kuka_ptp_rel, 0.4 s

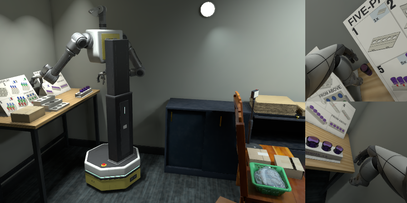R joints -17 33 -27 124 -12 -54 45, 446 -293 110, 21 0 -98, 98 -1 21, 53, tips 13 16 134, 26 85 135, 7 85 135, -11 44 71. L joints 24 32 -38 90 -6 -74 75, 688 321 135, 16 10 -98, -85 -49 -19, 62, tips 12 -12 134, 25 -89 135, 7 -90 135, -11 -44 71. Torso joints 880. Base. Camera -1585 1520 665, 56 -78 -28, -81 -59 1

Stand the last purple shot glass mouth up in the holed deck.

R: PTP_REL {A1 0.06, A2 0.00, A3 -0.01, A4 -0.05, A5 0.04, A6 -0.02, A7 -0.01}
L: PTP_REL {A1 1.32, A2 -1.15, A3 -0.38, A4 -6.70, A5 -0.30, A6 4.93, A7 0.62}
L: GRIP(49.1)
L: SET_thumb({thumb_x 1.2, thumb_y -11.8, thumb_z 0.1})
L: SET_index({index_x 0.0, index_y 5.7, index_z 0.0})
L: SET_middle({middle_x 0.3, middle_y 6.2, middle_z -0.8})
L: SET_ring({ring_x 0.0, ring_y 0.0, ring_z -1.1})
